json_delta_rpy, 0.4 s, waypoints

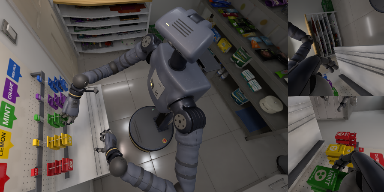R 610 -25 238, 72 -2 -70, 2 100 -1, 47, tips 15 13 124, 24 76 125, 7 76 125, -10 43 56, -22 42 51. L 465 148 201, 72 -38 -58, 58 79 19, 72, tips 15 -3 124, 24 -90 125, 7 -90 125, -10 -41 66, -21 -39 59. Base. Camera 346 311 948, -23 -42 -88, -94 31 9

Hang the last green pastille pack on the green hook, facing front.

{"right": {"position": {"x": 8.7, "y": 0.0, "z": -6.5}, "rotation": {"roll": 0.0, "pitch": 0.0, "yaw": 0.1}, "grip": 0.34, "thumb": {"thumb_x": 0.4, "thumb_y": 12.3, "thumb_z": -1.2}, "index": {"index_x": -0.4, "index_y": -7.2, "index_z": -1.0}, "middle": {"middle_x": -0.3, "middle_y": -4.8, "middle_z": -1.0}, "ring": {"ring_x": -0.1, "ring_y": 0.2, "ring_z": -0.1}, "little": {"little_x": 0.5, "little_y": -0.4, "little_z": 0.3}}, "left": {"position": {"x": 0.1, "y": 0.3, "z": -0.1}, "grip": 0.74, "thumb": {"thumb_x": 0.1, "thumb_y": 0.4, "thumb_z": 0.0}, "index": {"index_x": -0.1, "index_y": 0.3, "index_z": -0.1}, "middle": {"middle_x": 0.0, "middle_y": -0.2, "middle_z": 0.0}, "ring": {"ring_x": 0.0, "ring_y": 0.0, "ring_z": 0.2}, "little": {"little_x": 0.0, "little_y": 0.1, "little_z": -0.5}}, "base": {"forward": -0.1, "left": 0.0, "turn_left": 0.0}}
